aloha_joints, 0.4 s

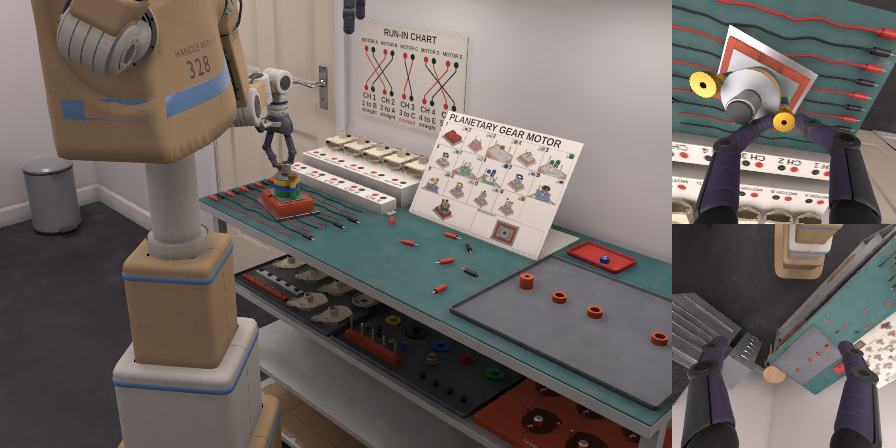R joints 154 -8 -141 68 -74 79 55, 385 -140 638, 0 0 -100, 0 100 0, 126, tips 0 -74 146, 0 74 147. L joints 5 14 92 83 -34 -98 -85, 77 641 120, 0 0 -100, -89 46 0, 21, tips 0 19 146, 0 -18 147. Torso joints 711. Base. Camera 529 -1328 809, -14 91 -40, 99 14 -1
[0.080, 0.245, 1.598, 1.451, -0.595, -1.713, -1.482, 0.17, 0.000, 0.019, 0.146, 0.000, -0.018, 0.147, 2.681, -0.136, -2.465, 1.181, -1.290, 1.378, 0.953, 1.00, 0.000, -0.074, 0.146, 0.000, 0.074, 0.147, 0.711, 0.000, 0.000, 0.000]

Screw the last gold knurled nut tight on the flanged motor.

[0.067, 0.231, 1.547, 1.472, -0.424, -1.711, -1.221, 0.24, 0.000, 0.024, 0.146, 0.000, -0.023, 0.147, 2.682, -0.136, -2.465, 1.181, -1.290, 1.378, 0.953, 1.00, 0.000, -0.074, 0.146, 0.000, 0.074, 0.147, 0.711, 0.000, 0.000, 0.000]
